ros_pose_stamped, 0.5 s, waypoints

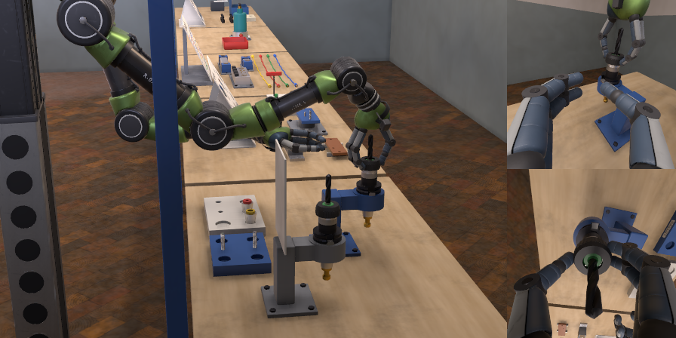R 748 -255 1030, 0 0 -100, -98 -20 0, 44, tips 0 -31 145, 12 29 146, -12 31 147. L 650 -104 1030, 82 -57 -9, -57 -82 -2, 24, tips 0 21 145, 12 -20 146, -12 -20 147. Base. Camera 153 -1965 1640, 16 93 -33, 98 -18 -1
right_pose: {position: {x: 0.7478, y: -0.2554, z: 1.0300}, orientation: {x: -0.775, y: 0.632, z: 0.001, w: 0.000}}
right_gripper: {position: 0.0441}
right_thumb: {thumb_x: 0.0000, thumb_y: -0.0310, thumb_z: 0.1450}
right_index: {index_x: 0.0115, index_y: 0.0295, index_z: 0.1465}
right_middle: {middle_x: -0.0115, middle_y: 0.0309, middle_z: 0.1465}
left_pose: {position: {x: 0.6498, y: -0.1044, z: 1.0303}, orientation: {x: 0.702, y: -0.229, z: 0.645, w: 0.196}}
left_gripper: {position: 0.0236}
left_thumb: {thumb_x: 0.0000, thumb_y: 0.0209, thumb_z: 0.1452}
left_index: {index_x: 0.0115, index_y: -0.0197, index_z: 0.1463}
left_middle: {middle_x: -0.0115, middle_y: -0.0198, middle_z: 0.1466}
base: {forward: 0.0000, left: 0.0000, turn_left: 0.000}

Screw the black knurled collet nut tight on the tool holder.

right_pose: {position: {x: 0.7468, y: -0.2522, z: 1.0316}, orientation: {x: -0.933, y: 0.360, z: 0.002, w: -0.001}}
right_gripper: {position: 0.0500}
right_thumb: {thumb_x: 0.0000, thumb_y: -0.0346, thumb_z: 0.1450}
right_index: {index_x: 0.0115, index_y: 0.0327, index_z: 0.1465}
right_middle: {middle_x: -0.0115, middle_y: 0.0344, middle_z: 0.1465}
left_pose: {position: {x: 0.6495, y: -0.1036, z: 1.0306}, orientation: {x: 0.702, y: -0.229, z: 0.645, w: 0.196}}
left_gripper: {position: 0.0237}
left_thumb: {thumb_x: 0.0000, thumb_y: 0.0214, thumb_z: 0.1451}
left_index: {index_x: 0.0115, index_y: -0.0198, index_z: 0.1463}
left_middle: {middle_x: -0.0115, middle_y: -0.0202, middle_z: 0.1465}
base: {forward: 0.0000, left: 0.0001, turn_left: 0.001}
